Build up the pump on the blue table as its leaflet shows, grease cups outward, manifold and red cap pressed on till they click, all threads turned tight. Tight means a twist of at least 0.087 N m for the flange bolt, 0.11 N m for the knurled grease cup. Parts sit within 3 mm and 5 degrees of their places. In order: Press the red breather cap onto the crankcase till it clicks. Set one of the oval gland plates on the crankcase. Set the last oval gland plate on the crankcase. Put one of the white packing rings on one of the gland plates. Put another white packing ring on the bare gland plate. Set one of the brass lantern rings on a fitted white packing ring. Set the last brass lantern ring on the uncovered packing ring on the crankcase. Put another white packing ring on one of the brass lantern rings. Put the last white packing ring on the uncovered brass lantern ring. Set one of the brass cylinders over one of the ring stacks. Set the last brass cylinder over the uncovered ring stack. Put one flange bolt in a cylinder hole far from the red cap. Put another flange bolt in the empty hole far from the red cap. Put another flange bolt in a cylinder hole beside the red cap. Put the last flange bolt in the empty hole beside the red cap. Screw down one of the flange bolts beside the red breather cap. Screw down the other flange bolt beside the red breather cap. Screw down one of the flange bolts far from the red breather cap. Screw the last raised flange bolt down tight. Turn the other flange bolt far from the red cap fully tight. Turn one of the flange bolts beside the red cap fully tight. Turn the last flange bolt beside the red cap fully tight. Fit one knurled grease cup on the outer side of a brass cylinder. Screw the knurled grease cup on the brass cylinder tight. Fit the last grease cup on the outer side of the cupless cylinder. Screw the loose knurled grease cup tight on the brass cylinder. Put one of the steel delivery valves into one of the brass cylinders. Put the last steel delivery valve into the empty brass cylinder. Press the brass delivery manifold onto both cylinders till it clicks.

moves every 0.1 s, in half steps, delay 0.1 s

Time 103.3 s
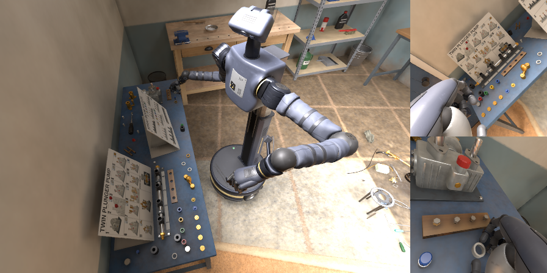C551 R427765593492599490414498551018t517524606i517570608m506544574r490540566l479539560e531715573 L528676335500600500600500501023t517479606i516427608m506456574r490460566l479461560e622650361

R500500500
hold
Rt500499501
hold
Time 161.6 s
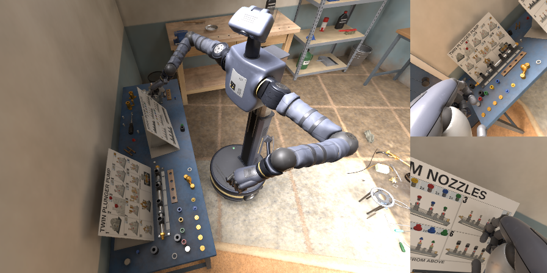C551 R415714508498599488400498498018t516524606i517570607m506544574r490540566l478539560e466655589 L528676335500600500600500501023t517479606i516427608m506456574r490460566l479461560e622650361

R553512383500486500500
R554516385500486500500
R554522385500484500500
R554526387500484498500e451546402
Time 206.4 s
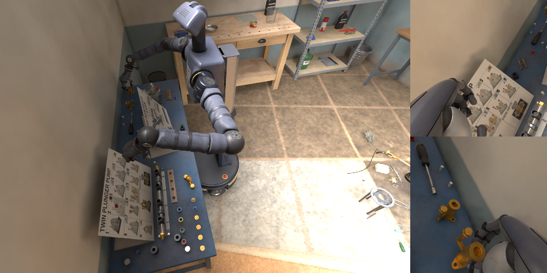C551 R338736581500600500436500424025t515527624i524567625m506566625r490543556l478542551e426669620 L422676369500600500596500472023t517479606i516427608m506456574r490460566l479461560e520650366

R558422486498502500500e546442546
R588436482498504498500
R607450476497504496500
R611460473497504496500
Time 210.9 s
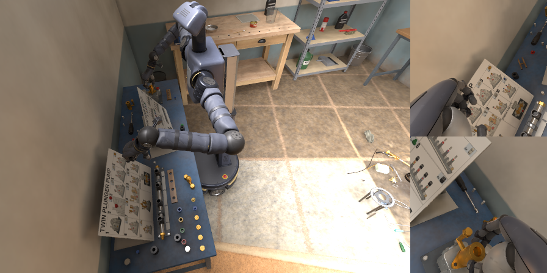C551 R386729569504600497428501430025t515527624i524567625m506566625r490543556l478542551e453644635 L422676369500600500596500472023t517479606i516427608m506456574r490460566l479461560e520650366

hold
R500502500t502522493i497487496m500491497
Rt501508498i499496499m500497499
Rt500499500i500501500m500501500
Rt500498500i501502500m500502500
Rt500497500i500503500m500503500
Rt500497500i500504500m500504500
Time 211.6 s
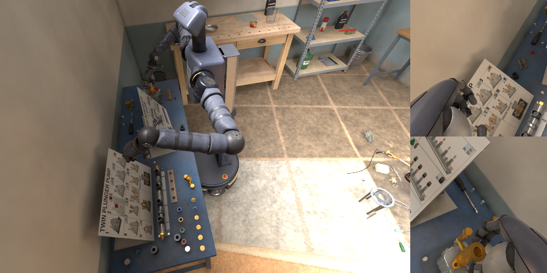C551 R386729569504600496428500431030t515524624i524569626m506569625r490543556l478542551e453644635 L422676369500600500596500472023t517479606i516427608m506456574r490460566l479461560e520650366

Rt500495500i500505500m500505500r500498504l500498504
Rt500497500i500503500r500499504l500499503
Rr500498507l501498506
Rl500499503
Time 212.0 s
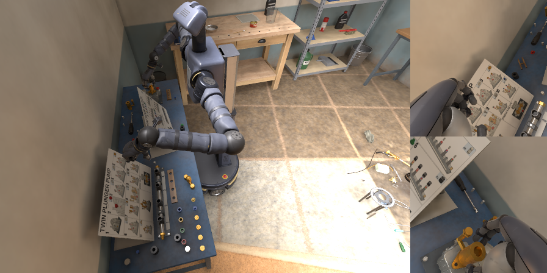C551 R386729569504600496428500431038t515520624i524573626m506573625r490541560l478540554e453644635 L422676369500600500596500472023t517479606i516427608m506456574r490460566l479461560e520650366

R500498500r500500504l500500503
R500482500r500500502l500500502
R500466500r500500502
R500464500502500500500r500500502
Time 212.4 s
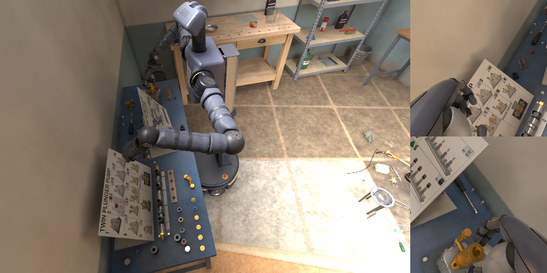C551 R386726570504600496428500431039t515520624i524573626m506573625r490540564l478540558e455643635 L422676369500600500596500472023t517479606i516427608m506456574r490460566l479461560e520650366

R502470500r500500502l501500501
R500484500
Ri499500500
Rl500500501
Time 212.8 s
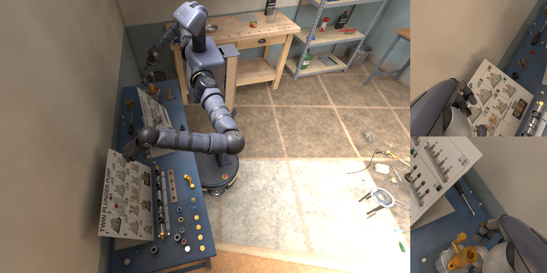C551 R386722569504600497428501431039t515520624i524573626m506573625r490540566l479539559e456641636 L422676369500600500596500472023t517479606i516427608m506456574r490460566l479461560e520650366

hold
R500496500t500499500i500501500m500501500
R500480500
R493464497500504500500
R463462489500524500500
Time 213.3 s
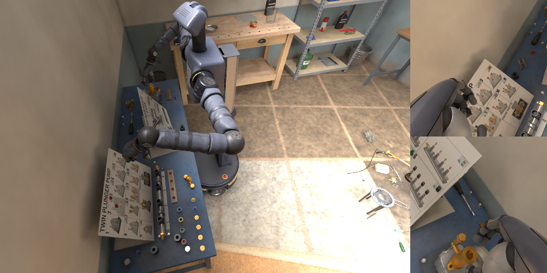C551 R386719569504600497428501431040t515519624i523574626m506574625r490540566l479539560e457640636 L422676369500600500596500472023t517479606i516427608m506456574r490460566l479461560e520650366

R430470478502544500500
R404488469502558502500
R390506463503568504500
R387522458503570504500e391592447
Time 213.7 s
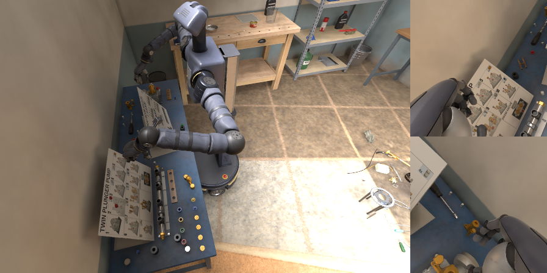C551 R370715565503600497409502459040t515519624i524574626m506574625r490540566l479539560e443653632 L422676369500600500596500472023t517479606i516427608m506456574r490460566l479461560e520650366

R392534453505568503500e388590431
R404546452505562503500
R417556456505554503500
R438564466504542501500
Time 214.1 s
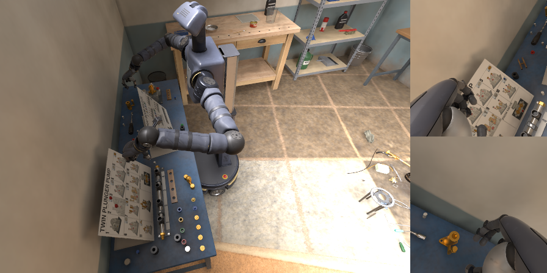C551 R348722555501600498400501505040t515519624i524574626m506574625r490540566l479539560e422671616 L422676369500600500596500472023t517479606i516427608m506456574r490460566l479461560e520650366

R459568478504528501500
R480564490502514502500
R495556497
R502542500
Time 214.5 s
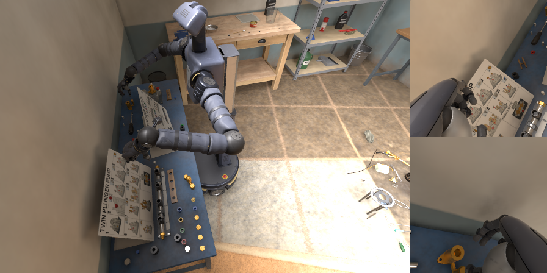C551 R340735551500600499403500522040t515519624i524574626m506574625r490540566l479539560e417679608 L422676369500600500596500472023t517479606i516427608m506456574r490460566l479461560e520650366

R502528500500500500500
R500516500
hold
hold
